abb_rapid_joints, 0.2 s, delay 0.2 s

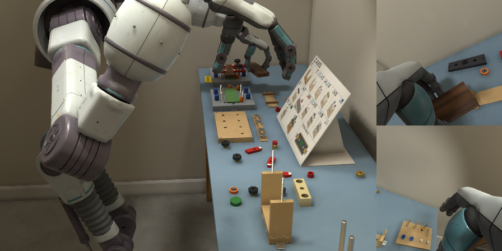R joints 31 71 35 117 70 -111 25, 470 -601 1352, 1 1 -100, 96 -26 1, 119, tips 21 -14 152, 30 130 154, 6 130 155. L joints 74 80 -77 89 61 -40 39, 670 664 919, -1 1 -100, -96 -27 0, 50, tips 21 -18 153, 34 -89 155, 9 -89 154. Torso joints 529. Base. Camera 331 -1613 1696, 0 91 -42, 100 -2 -3
T_ROB_R: MoveAbsJ [31.1,70.6,35.1,116.5,69.8,-111.4,24.7], vmax, fine, tool0;
T_ROB_R: g_MoveTo 119.0;
T_ROB_R: Set_thumb [21.3,-13.6,151.9];
T_ROB_R: Set_index [29.9,129.6,153.6];
T_ROB_R: Set_middle [5.8,130.3,154.5];
T_ROB_L: MoveAbsJ [73.5,80.4,-77.3,88.8,61.1,-39.6,38.5], vmax, fine, tool0;
T_ROB_L: g_MoveTo 50.2;
T_ROB_L: Set_thumb [21.3,-18.5,153.2];
T_ROB_L: Set_index [33.8,-89.0,154.7];
T_ROB_L: Set_middle [8.8,-89.2,154.5];
Set_torso [529.4];
Set_base [0.0,0.0,0.0];

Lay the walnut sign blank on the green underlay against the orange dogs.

T_ROB_R: MoveAbsJ [31.1,70.6,35.0,116.5,69.8,-111.3,24.7], vmax, fine, tool0;
T_ROB_R: Set_thumb [21.2,-13.5,151.9];
T_ROB_R: Set_index [30.0,129.5,153.6];
T_ROB_R: Set_middle [5.7,130.2,154.5];
T_ROB_L: MoveAbsJ [69.0,87.1,-78.4,103.0,57.1,-34.9,40.4], vmax, fine, tool0;
T_ROB_L: g_MoveTo 35.3;
T_ROB_L: Set_thumb [23.3,-43.7,149.0];
T_ROB_L: Set_index [32.5,-75.7,151.8];
T_ROB_L: Set_middle [8.1,-76.8,150.5];
Set_base [-0.1,0.2,0.0];
